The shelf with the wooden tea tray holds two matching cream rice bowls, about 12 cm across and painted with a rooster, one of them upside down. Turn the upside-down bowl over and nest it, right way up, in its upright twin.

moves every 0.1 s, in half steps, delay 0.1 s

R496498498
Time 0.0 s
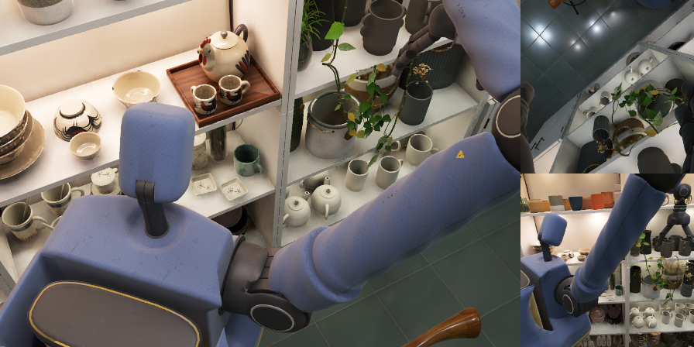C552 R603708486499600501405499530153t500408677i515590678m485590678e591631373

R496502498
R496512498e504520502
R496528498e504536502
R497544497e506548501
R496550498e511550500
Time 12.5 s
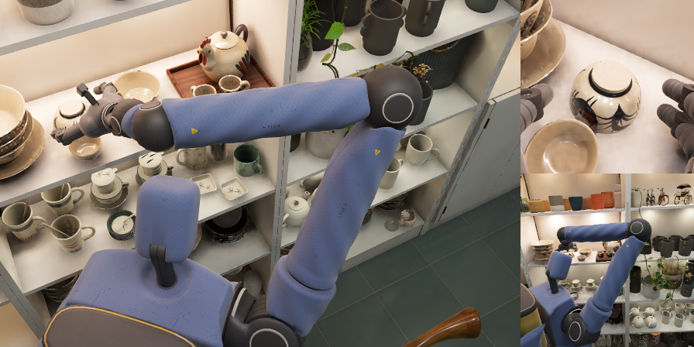C552 R403736479439556556562490577117t500430677i515569678m485569678e562682438

hold
R498500499
hold
hold
R492506503
R487514510e493502506
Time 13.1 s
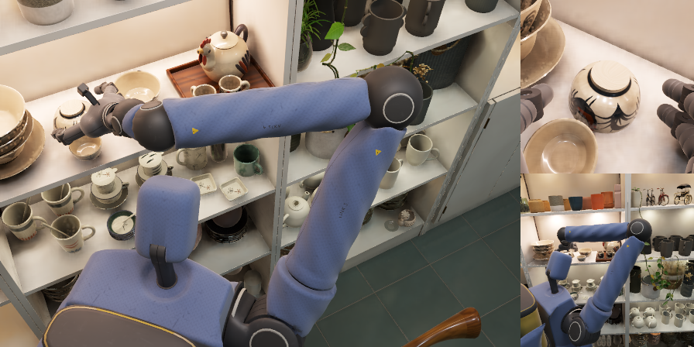C552 R403737479439556556563490577117t500430677i515569678m485569678e562682438

R479528517
R473536521
R472536523
R474530519
R478522514
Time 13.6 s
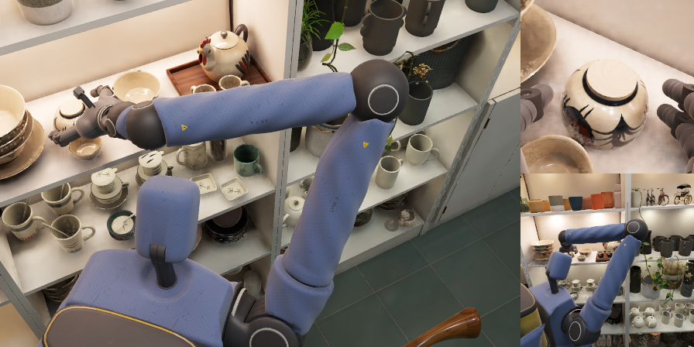C552 R398745485439556556562490577117t500430677i515569678m485569678e556684444

R484518511
hold
R496502500
R496500498
Rt500509500i500492500m500492500
Rt500512500i500488500m500488500
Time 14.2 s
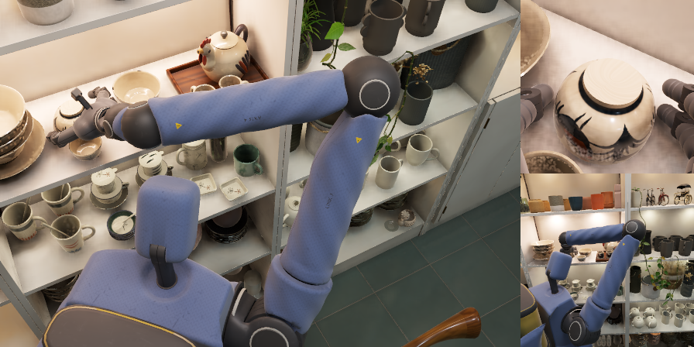C552 R396748486439556556563490577117t500430677i515569678m485569678e554684447

Rt500511500i500488500m500488500
Rt500495500i500488500m500501500
Rt500496500i500495500m500499500
Rt500506501i500496500m500492501
Rt500519500i500490499m500484500
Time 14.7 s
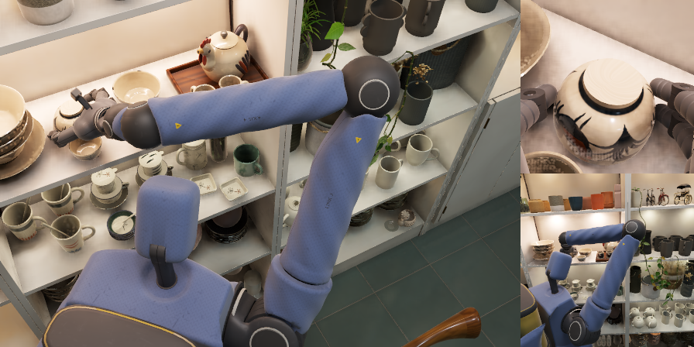C552 R396748486439556556563490577104t500433677i515554678m485563678e554684447

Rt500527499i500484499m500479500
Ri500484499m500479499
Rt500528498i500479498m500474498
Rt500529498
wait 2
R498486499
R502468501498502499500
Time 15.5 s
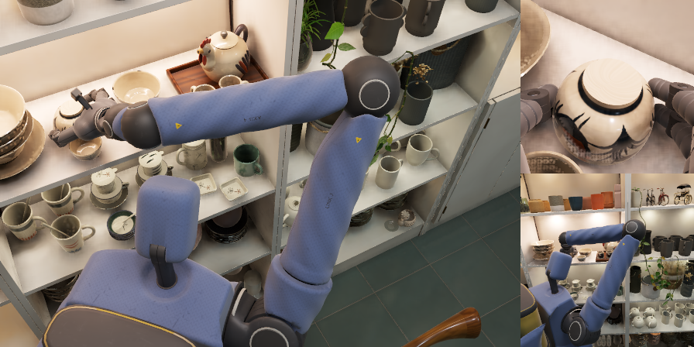C552 R396748486439556556563490577098t500436677i515552678m485561678e554684446

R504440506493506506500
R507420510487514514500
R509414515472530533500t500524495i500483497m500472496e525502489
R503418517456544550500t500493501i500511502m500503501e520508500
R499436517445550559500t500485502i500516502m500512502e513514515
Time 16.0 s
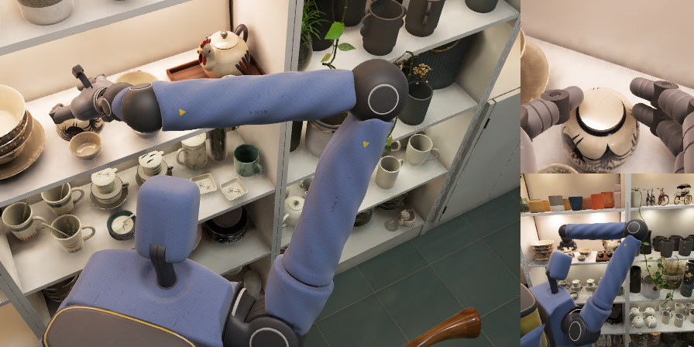C552 R398732489439555557571506570045t500466674i515531676m485535676e558684443

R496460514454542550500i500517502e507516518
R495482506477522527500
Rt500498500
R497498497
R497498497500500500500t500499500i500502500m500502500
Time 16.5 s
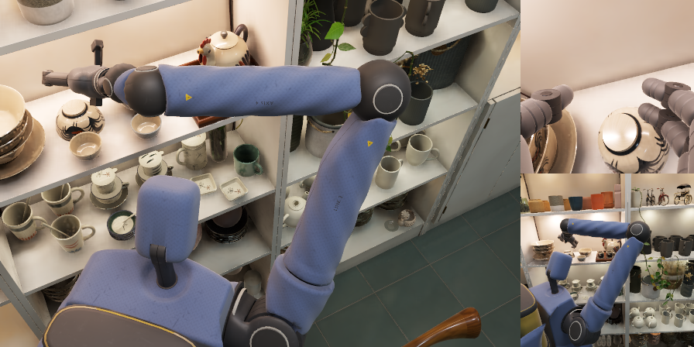C552 R399723492437552558577549540073t500451676i515547678m485547678e560686446

R497500497501500498500t500490500i500510500m500510500
R497504497504498495500t500482500i500518500m500518500
R499508493508494492500t500480500i500520500m500520500
R501510487509492489500t500487500
R502512486513492486500m500506500
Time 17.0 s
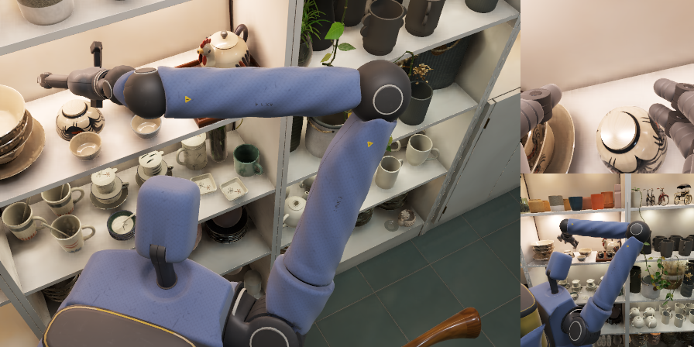C552 R399724491437552558578545544111t500433677i515565678m485566678e560685445

R503512484514490484500i500502500
R501512483514490484500
R502514486514490484500
R502514486514490482500
R503514484514490482500
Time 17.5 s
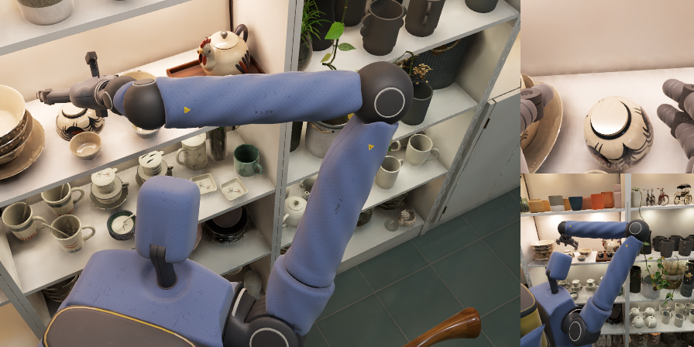C552 R400728487440554559579528555117t500430677i515569678m485569678e559683441

R503512484514490484500
R503514484514490484500
R503514484512490483500
R503512484512490483500
R503512484512488483500
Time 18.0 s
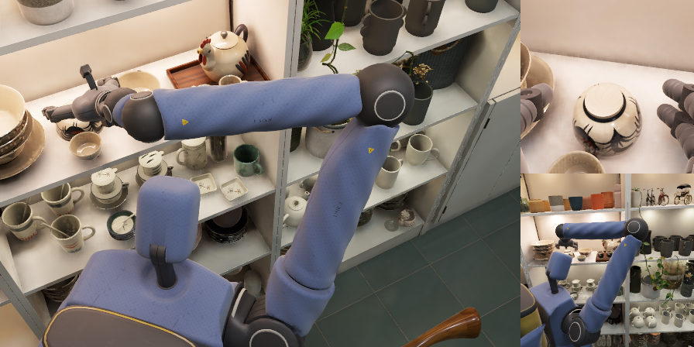C552 R402732483442555560576509565117t500430677i515569678m485569678e559681437

R503514484514488482500
R502512486512490483500
R499510487510492487500e501492483
R499510487506494492500
R503512484
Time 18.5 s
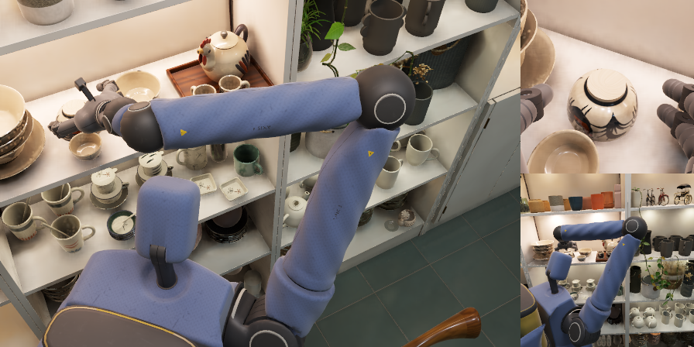C552 R403735480444556561570492571117t500430677i515569678m485569678e558679434

R503510488501500498500
hold
hold
R491506505
R487514510
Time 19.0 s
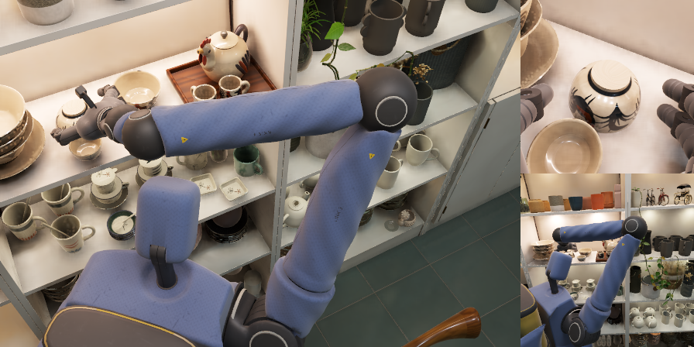C552 R404737478445556561569490572117t500430677i515569678m485569678e558679434

R478526519
R474534524
R473536525
R476530520
R480524515
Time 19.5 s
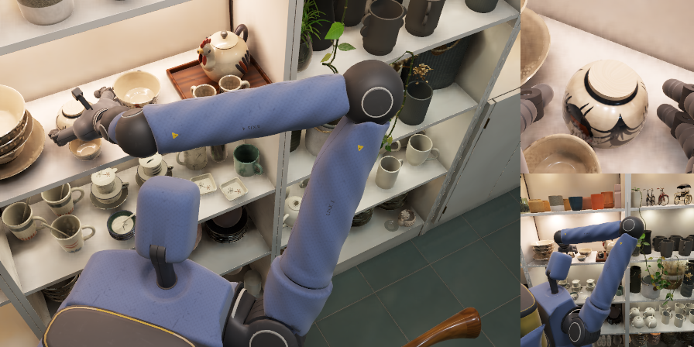C552 R399745484445557561569490571117t500430677i515569678m485569678e552680441

R484518511
R491508505
R496502500
hold
Rt500506500i500496500m500496500
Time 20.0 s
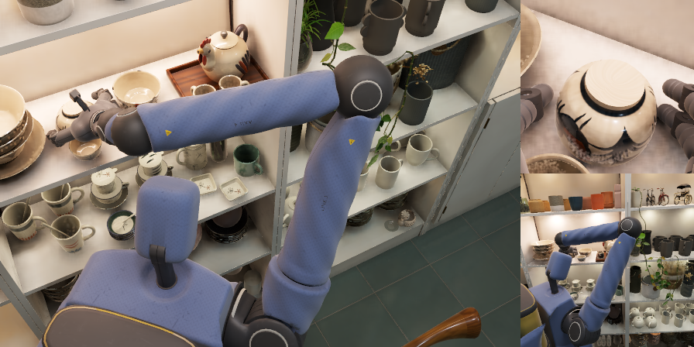C552 R397748486445556561569491571117t500429677i515569678m485569678e550681443

Rt500513500i500488500m500489500
Ri500488500m500489500
Ri500488500m500501500
Rt500494500i500488500m500502500
Rt500500501i500498500m500494500
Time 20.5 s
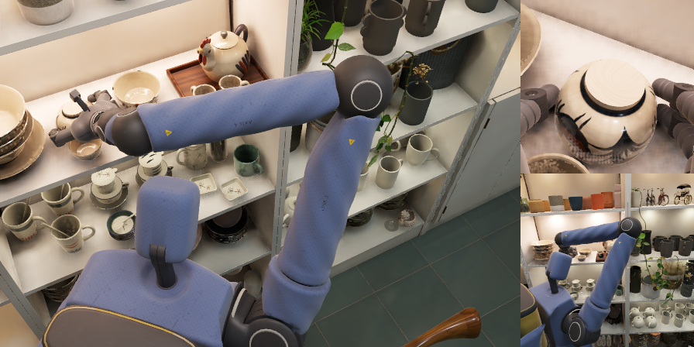C552 R397748486445556561569491571102t500437677i515556678m485565678e550681443

Rt500511501i500492500m500486500
Rt500524499i500487499m500479500
Rt500526499i500485499m500481500
Rt500529497i500480498m500476499
Rm500475499
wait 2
R498486499
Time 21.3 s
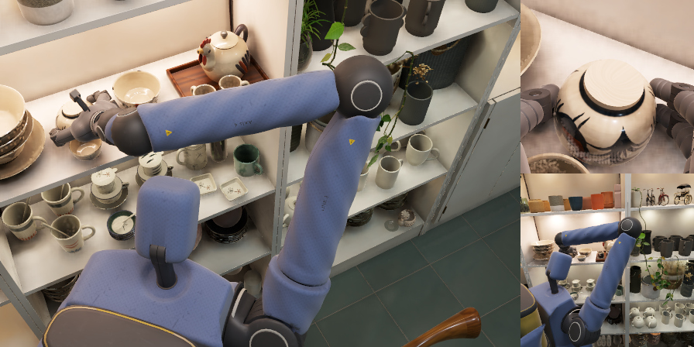C552 R397748486445556561569491571097t500438677i515554678m485562678e550681443

R497470501499500502500
R500442504494508508500e518496484
R501424507485518519500e519494482
R498420510470532537500e518500495
R496432514459544554500e513508510
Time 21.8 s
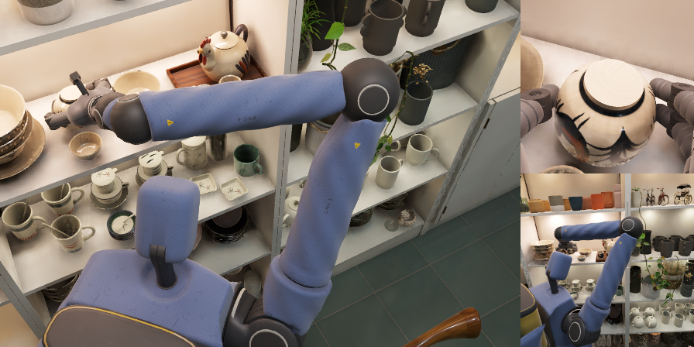C552 R398733488444555561578510562097t500438677i515554678m485562678e553680440

R493448515454550563500e509514519
R492460514451550566500e505516524
R491470511451550566500e501518527
R491476511451550566500e499518528
R489484510450548568500e499520532
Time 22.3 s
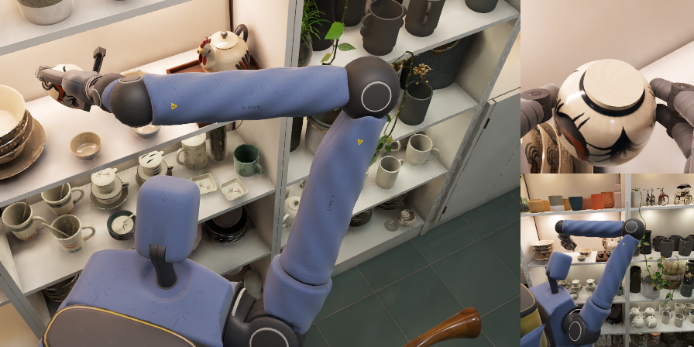C552 R397723492442550564569572507097t500438677i515554678m485562678e553684446

R489488510450546568500e501520533
R491492511448544567500e498522534
R489496510448544567500e497524536
R487502510448542569500e494526539
R487508510448540569500e494526539
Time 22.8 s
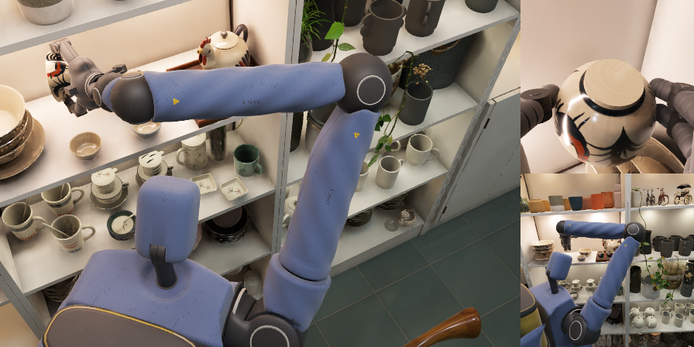C552 R395722496439544567507586450097t500438677i515554678m485562678e552689455

R487512510448540569500
R486518507448540569500
R485528509445538570500
R483536508448536569500
R484552506454530558500
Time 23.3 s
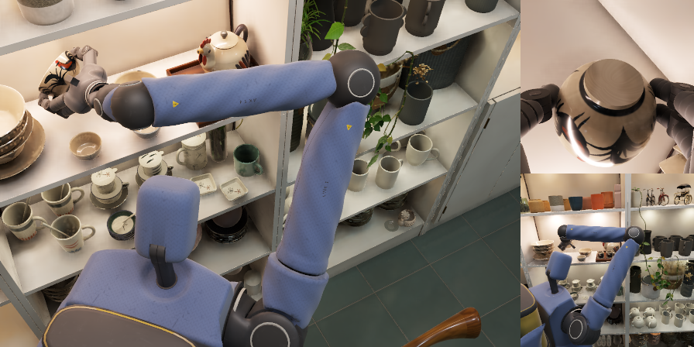C552 R392728499438537569442537427097t500438677i515554678m485562678e548697466

R484564502464522545500
R486558498480512526500
R490538498e494512513
R495518496
R497504497
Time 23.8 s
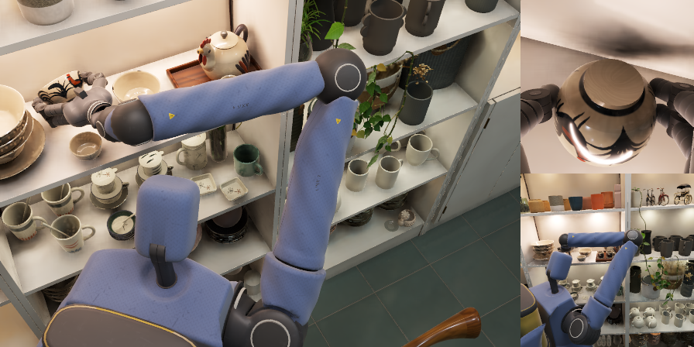C552 R389740499437535569429511430097t500438677i515554678m485562678e545701472

hold
hold
hold
R496502498
R497508497
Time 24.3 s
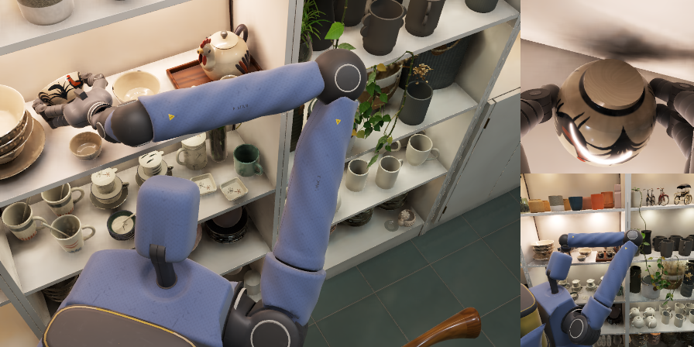C552 R389741499437535569429511430097t500438677i515554678m485562678e544701472

R497510497
R496510498
R496510498
R498512499
R496498498
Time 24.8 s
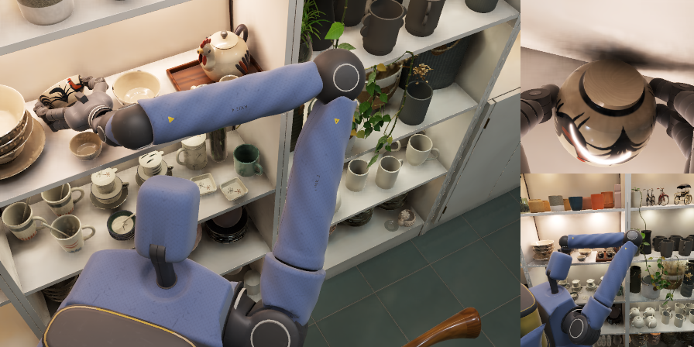C552 R389743499437535569429511430097t500438677i515553678m485562678e544702473

hold
hold
hold
R499498497
hold
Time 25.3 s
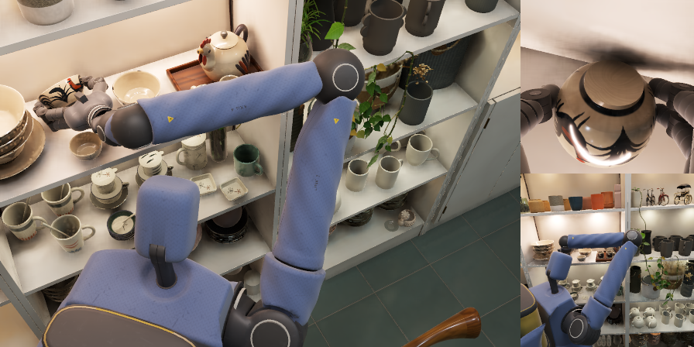C552 R389743499437535569429511430097t500438677i515553678m485561678e544702473

Rt500523499i500484499m500478500
Rt500510500i500493500m500491500
R496498498499500502500t500499500i500501500m500501500
Rt500498500i500502500m500502500
R498498499500500500500t500497500i500503500m500503500
Rt500497500i500504500m500504500
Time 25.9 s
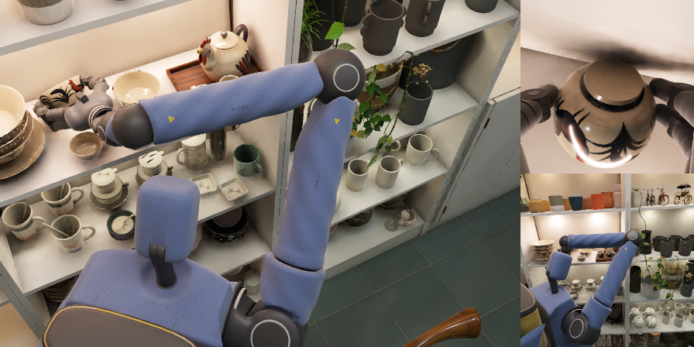C552 R389743499437535569429511430101t500436677i515555678m485564678e544702473

R496500498t500491500i500514500m500510500
Rt500491500i500516500m500511500
Rm500506500
Rm500499500
Rm500498500
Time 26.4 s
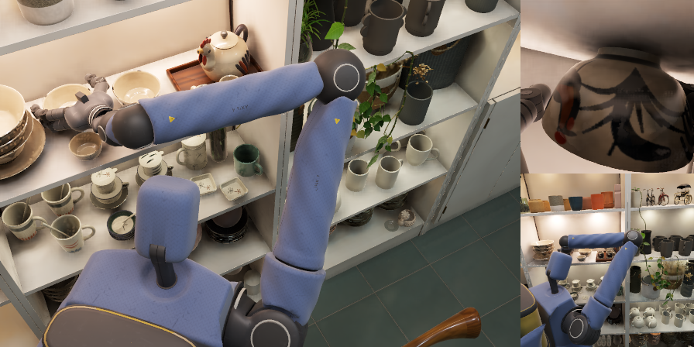C552 R389743499437535569429511430124t500426677i515571678m485574678e544702473

hold
hold
hold
R498498495497504501500
R500496491493506501500
